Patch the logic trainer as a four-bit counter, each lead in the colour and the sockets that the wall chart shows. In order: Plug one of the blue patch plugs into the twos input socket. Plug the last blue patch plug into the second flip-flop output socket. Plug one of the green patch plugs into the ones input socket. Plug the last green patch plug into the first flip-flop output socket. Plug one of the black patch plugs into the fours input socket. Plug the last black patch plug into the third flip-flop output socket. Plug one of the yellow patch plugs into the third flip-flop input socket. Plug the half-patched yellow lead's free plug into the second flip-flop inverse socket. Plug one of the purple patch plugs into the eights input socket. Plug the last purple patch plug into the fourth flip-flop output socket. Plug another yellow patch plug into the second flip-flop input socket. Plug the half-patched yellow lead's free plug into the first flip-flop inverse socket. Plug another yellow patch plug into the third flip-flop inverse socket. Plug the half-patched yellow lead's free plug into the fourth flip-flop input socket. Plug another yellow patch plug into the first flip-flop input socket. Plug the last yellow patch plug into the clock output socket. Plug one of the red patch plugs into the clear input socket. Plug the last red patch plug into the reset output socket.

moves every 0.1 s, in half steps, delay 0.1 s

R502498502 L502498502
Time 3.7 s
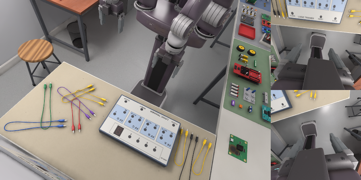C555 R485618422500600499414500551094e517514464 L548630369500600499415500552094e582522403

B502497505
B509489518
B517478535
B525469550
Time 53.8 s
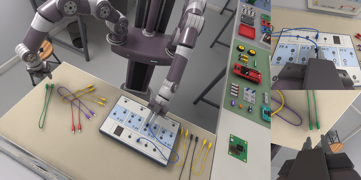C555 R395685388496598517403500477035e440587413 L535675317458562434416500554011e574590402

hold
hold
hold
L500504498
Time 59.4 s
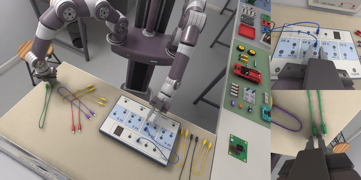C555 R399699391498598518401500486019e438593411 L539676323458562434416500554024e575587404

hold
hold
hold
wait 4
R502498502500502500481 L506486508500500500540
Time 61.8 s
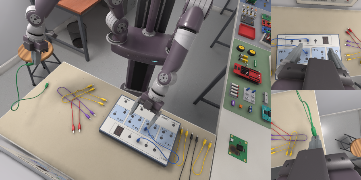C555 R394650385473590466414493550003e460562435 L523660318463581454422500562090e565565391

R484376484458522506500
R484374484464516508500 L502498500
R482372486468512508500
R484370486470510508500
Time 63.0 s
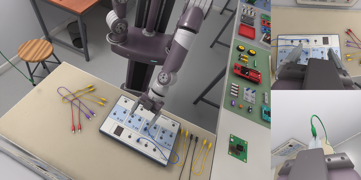C555 R387574375451544425428528564003e477552447 L523660318463581454422500562090e565565390

R520452484492492498500
R524462484496490498500
R530468482498488498500
R538472480498486498500
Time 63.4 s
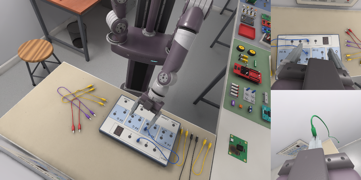C555 R390563371456541420425532558003e477552447 L523660318463581454422500562090e565565390

R546480478500484498500
R554486476502482498500
R564490472504480496500
R568494472504480496500
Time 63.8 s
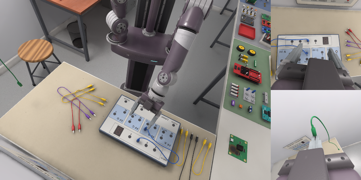C555 R400559366466542416419533549003e478552446 L523660318463581454422500562090e565565390

R572498470502480498500
R576500468500482498500
R580500466498482498500
R582498466498482498500
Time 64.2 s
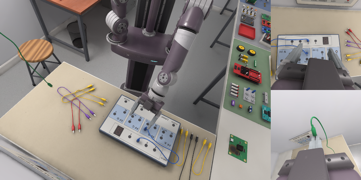C555 R414559359479544413414534538003e481551447 L523660318463581454422500562090e565565390

R584496466498480498500
R586496466498478498500
R586494468498478498500
R590492468498478496500
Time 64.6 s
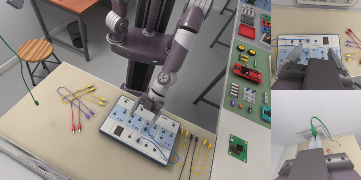C555 R432559351492543410410536525003e486551448 L523660318463581454422500562090e565565390

R592492468496476496500
R590492468496476496500
R588490468496476496500
R586490470494476496500
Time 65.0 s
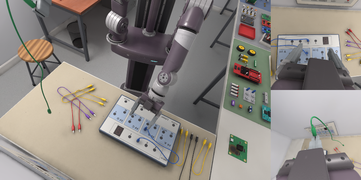C555 R451558344508542409408538509003e487551449 L523660318463581454422500562090e565565390

R586490470494474494500
R584490470494476494500
R586490468492478496500
R590492466488480496500
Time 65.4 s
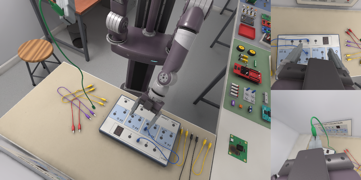C555 R470556337525538411409541492003e487551447 L523660318463581454422500562090e565565390

R590492466488480496500
R588492468488482496500
R586492468486482496500
R582492470486484498500
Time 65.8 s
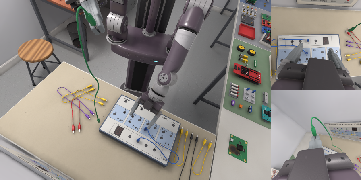C555 R489554330538530413413542476003e488551444 L523660318463581454422500562090e565565390

R572494474490490498500
R560496478494494498500
R550496482
R544498484498498500500
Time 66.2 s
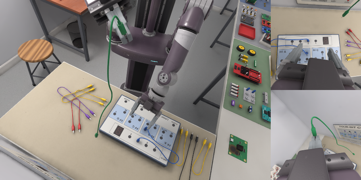C555 R504553323546523414416542466003e489552440 L523660318463581454422500562090e565565390

R540498486
R540498486
R540498486
R536498488
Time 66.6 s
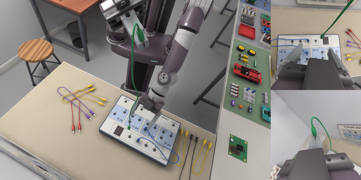C555 R513554319547523415416542465003e490553436 L523660318463581454422500562090e565565390

R528498492
R516498496
R508498500
R502498502
